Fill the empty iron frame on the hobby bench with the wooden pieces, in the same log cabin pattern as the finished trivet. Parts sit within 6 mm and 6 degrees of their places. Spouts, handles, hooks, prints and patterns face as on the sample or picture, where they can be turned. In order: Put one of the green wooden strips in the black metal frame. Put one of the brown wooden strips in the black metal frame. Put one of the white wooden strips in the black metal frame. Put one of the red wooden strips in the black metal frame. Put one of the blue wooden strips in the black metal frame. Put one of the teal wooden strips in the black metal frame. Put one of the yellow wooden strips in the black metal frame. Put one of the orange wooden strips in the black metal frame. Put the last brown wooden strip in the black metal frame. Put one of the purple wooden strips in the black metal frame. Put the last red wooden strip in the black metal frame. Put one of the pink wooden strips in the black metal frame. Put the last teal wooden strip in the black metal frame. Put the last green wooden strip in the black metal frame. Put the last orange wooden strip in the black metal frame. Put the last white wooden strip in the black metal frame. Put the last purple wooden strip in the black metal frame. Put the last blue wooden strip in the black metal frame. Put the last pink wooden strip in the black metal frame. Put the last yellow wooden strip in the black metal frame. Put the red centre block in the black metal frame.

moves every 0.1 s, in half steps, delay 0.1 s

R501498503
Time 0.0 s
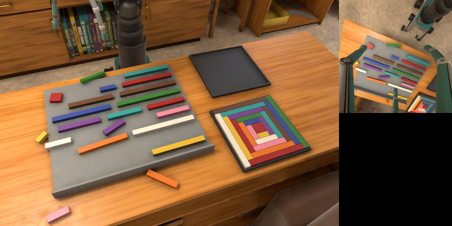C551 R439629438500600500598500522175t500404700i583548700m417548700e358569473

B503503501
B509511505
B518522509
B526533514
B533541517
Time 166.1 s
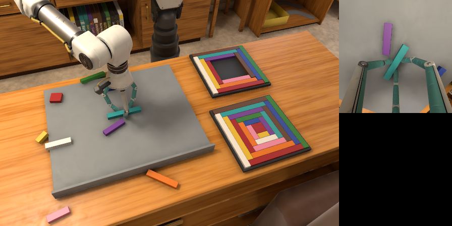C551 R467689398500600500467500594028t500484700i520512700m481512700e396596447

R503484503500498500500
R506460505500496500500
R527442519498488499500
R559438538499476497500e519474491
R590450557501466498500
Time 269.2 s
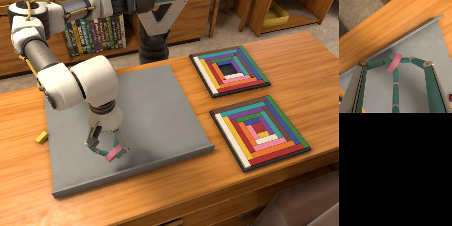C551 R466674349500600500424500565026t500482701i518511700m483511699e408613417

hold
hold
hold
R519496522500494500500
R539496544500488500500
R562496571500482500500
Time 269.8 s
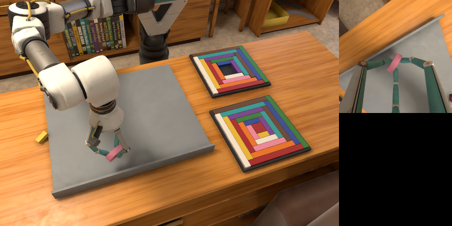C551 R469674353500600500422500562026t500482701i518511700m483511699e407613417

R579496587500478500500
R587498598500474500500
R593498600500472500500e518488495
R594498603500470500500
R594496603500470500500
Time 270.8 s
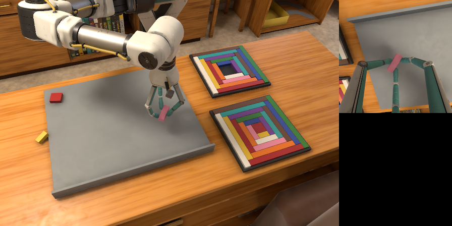C551 R505675391500600500404500528026t500482701i518511700m483511699e419608413

R594498603500470500500
R594498603501470498500
R592498602501472498500
R592498602501472498500
R593498605502472501500e591484494
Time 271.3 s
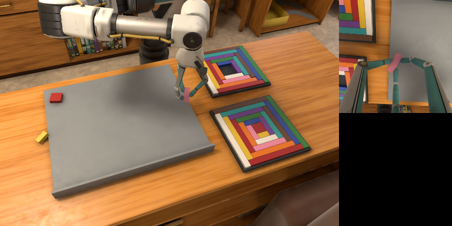C551 R524675412500600500400500508026t500482701i518511700m483511699e436604411

R594498603502472501500
R594498603500474500500
R594498603500476500500
R594500603501476498500
R592502602501476498500e605492516
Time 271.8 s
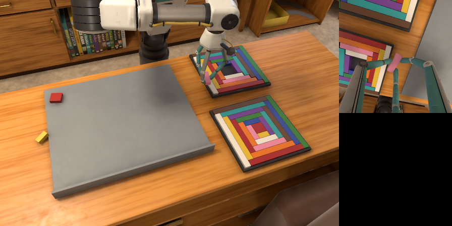C551 R546675435499600500401499487026t500482701i518511700m483511699e458600412

R592506602501476498500
R590516601500476500500
R585526597500478500500
R567540575500482500500
R545548550
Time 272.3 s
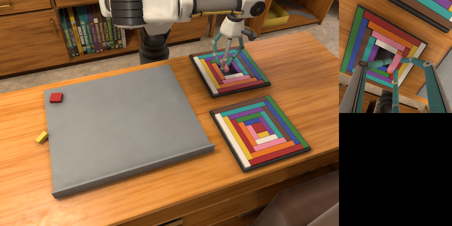C551 R563680454499600500404499471026t500482701i518511700m483511699e482600417

R523538526501494498500
hold
hold
hold
hold
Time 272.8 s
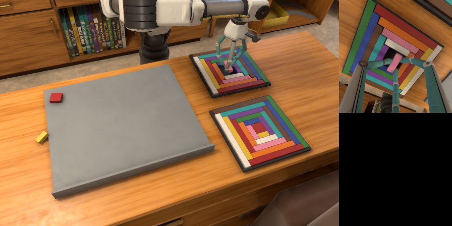C551 R565684456500600500405500470026t500482701i518511700m483511699e485603417

R500506500498500499500
R498514499498502499500
R498520499
R499522502
R501522503
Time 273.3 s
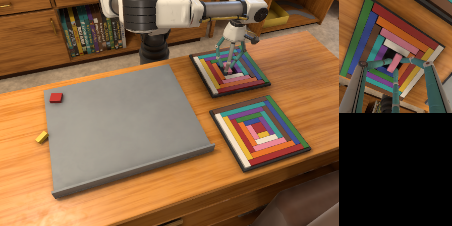C551 R564687456500600500404500471026t500482701i518511700m483511699e485604417

R503520503
hold
hold
hold
hold
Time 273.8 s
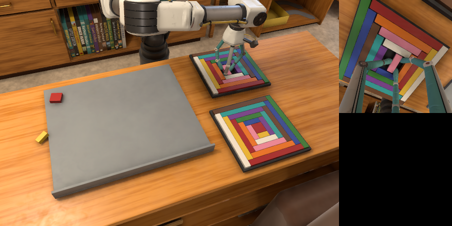C551 R565689456500600500404500470026t500482701i518511700m483511699e486605416

hold
hold
R502500501
hold
hold
R501500503t500497499i499499500m499498500
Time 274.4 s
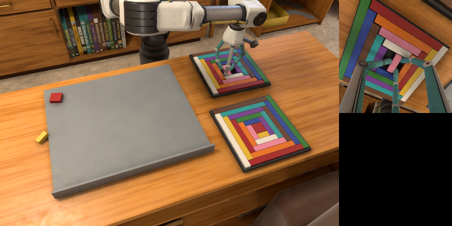C551 R565689455500600500404500471026t500483701i518511700m483511699e486605416

Ri498498500m499497501
Rt500497499i497497500m498496501
Rt500496500
Rt500495500m500499500
Rt500493500i501499499m502501499
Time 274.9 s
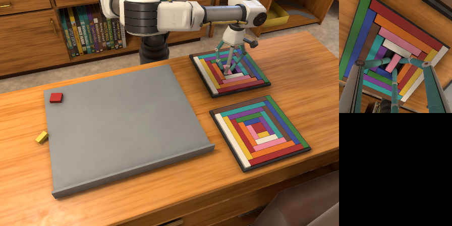C551 R565690456500600500404500471029t500475700i515508700m481507700e486605416

Rt500497501i502501500m502502500
Rt500501500i502502500m501502499
Rt500504500m500501500
hold
hold
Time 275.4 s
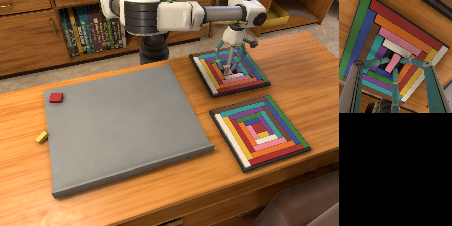C551 R565690456500600500404500471030t500475700i517510699m483510700e486605416

hold
R503496503496500509500
R507492503493500519500
R511490505490500531500e568484543
R515488507490498537500
R513490506488498541500
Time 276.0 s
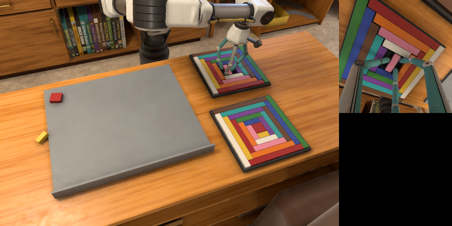C551 R565688455486599495406485471030t500475700i517510699m483510700e495603422

R508492506488500541500
R497494501490500531500
R486496498
R478496496
R474498495
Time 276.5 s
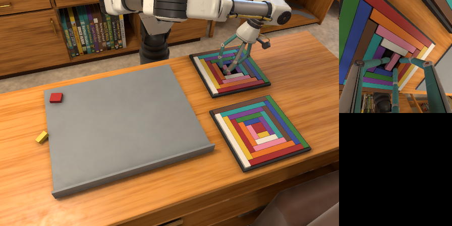C551 R562687455467594490410466472030t500475700i517510699m483510700e505603429

R478498494
R484498497
hold
hold
Rt500502499
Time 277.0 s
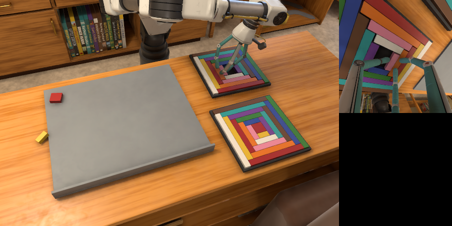C551 R560687454467594490410466472031t500474700i517510699m483510700e503602428

Rt500503498
hold
Rt500503499
Rt500503500
Rt500504501
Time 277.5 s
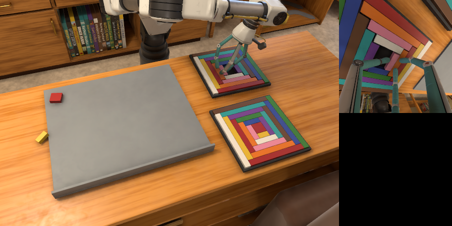C551 R560687454467594490410466472030t500475699i517510699m483510700e503602428

R501498503t500500501i504503500m495503500
R505498504
R504486502
R496464498501502498500t500500499
R473450487501506498500
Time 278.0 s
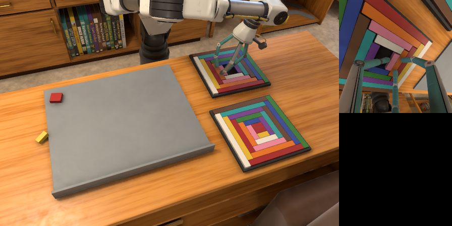C551 R560685454467594490410466472037t500475700i521513699m478513700e503601428

R435450468503510495500
R402462450503514495500e384476446
R381476438503516493500e359484439
R375486436503518493500e352492443
R374492435503520493500e345504448
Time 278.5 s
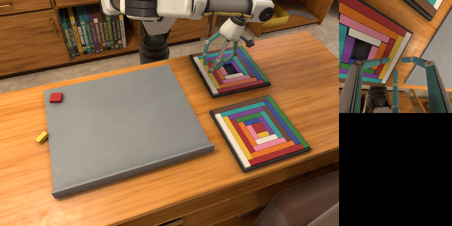C551 R542678444471596495407471480037t500475699i521513699m478513700e480596418

R374494435505520494500e344510456
R375496438506522492500e337516467
R375498438504522491500
R375498438504522491500
R375498438503522493500
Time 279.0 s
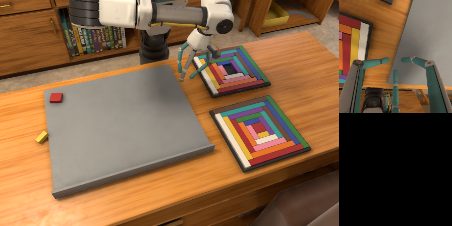C551 R516678431478598502403478494037t500475699i521513699m478513700e445599412

R375498436503522493500e338532511
R375498438502522492500
R376496438501522489500
R375498438501522489500
R375498438502524490500e356550555
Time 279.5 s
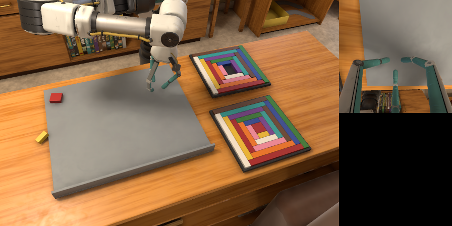C551 R487678416487599507402487511037t500475699i521513699m478513700e411607417

R375498438502524492500e369550559
R375498438500522491500e378552565
R375496438500522491500e391552569
R375498438500522491500e400552568
R374496439500522491500e413550570
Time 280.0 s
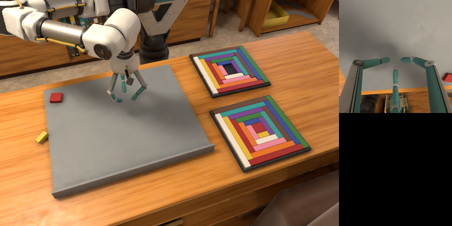C551 R464678404496599509404493526037t500475699i521513699m478513700e386618431

R374498439498522490500e425550567
R374496439498522490500e436548563
R376498438498522490500e445544558
R376498438498520490500e457538551
R375498438497520492500e464532545
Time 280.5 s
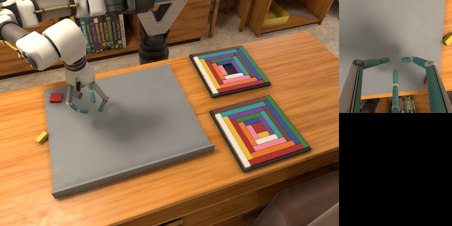C551 R438678390505599509409501541037t500475699i521513699m478513700e372627444

R374498439497520492500
R376500440497520492500
R376506440497518492500
R377514441496516494500
R389524449496516494500
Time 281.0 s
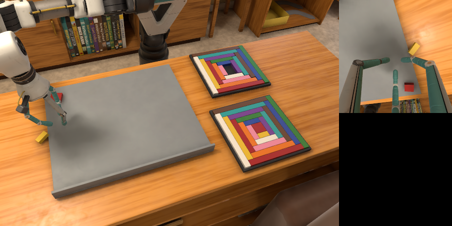C551 R412679377513599507415508553037t500475699i521513699m478513700e367632451

R420538463497512497500
R451540477498508499500
R478528490
hold
hold
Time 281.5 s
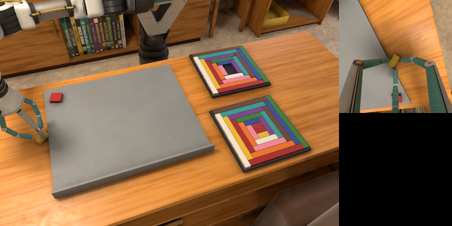C551 R401686371515599505419510557037t500475699i521513699m478513700e366634452

hold
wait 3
R503494503
hold
hold
hold
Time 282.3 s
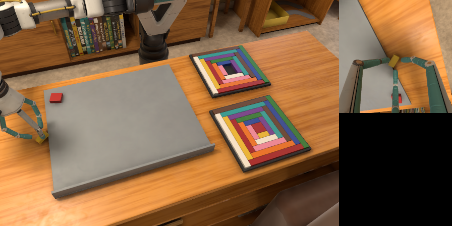C551 R401686371515599505419510557037t500475699i521513699m478513700e366634452

R503508503
R505520504501500498500
R505526504
R505520504
R505510504
hold
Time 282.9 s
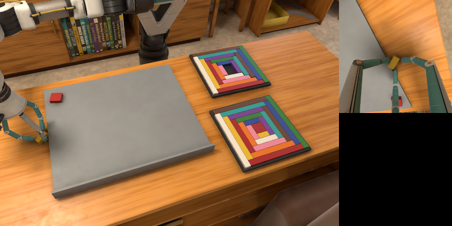C551 R401690372516599505419510557037t500475699i521513699m478513700e366635453

hold
R501498503
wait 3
Rt500503501i497498501m504498501
Rt500503500m503498501
Ri497498501m503498501
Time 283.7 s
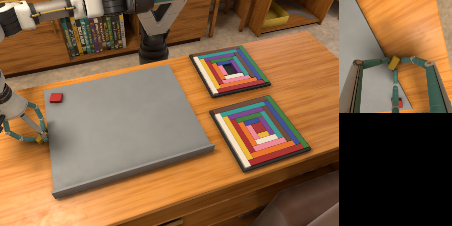C551 R402690372516599505419510557034t500477700i520512700m480512700e366636453

Ri497498501m504498501
Ri496498500m505498500
Ri495497500m505497499
Ri495497499m506496499
Ri495497499
